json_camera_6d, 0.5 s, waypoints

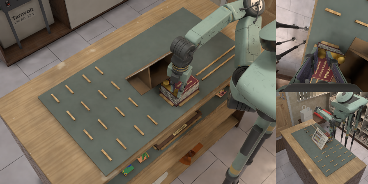R 163 -9 1377, 1 60 80, -86 -40 31, 24. Base. Camera 1198, -1 -60 -80
{"arm": {"position": [0.163, -0.009, 1.377], "rotation": [-0.511, 0.689, -0.515, -0.860, -0.403, 0.313], "gripper": 0.024}, "base": [0.000, 0.000, 0.000]}

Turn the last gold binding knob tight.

{"arm": {"position": [0.163, -0.009, 1.377], "rotation": [-0.356, 0.747, -0.561, -0.935, -0.278, 0.222], "gripper": 0.039}, "base": [0.000, 0.000, 0.000]}
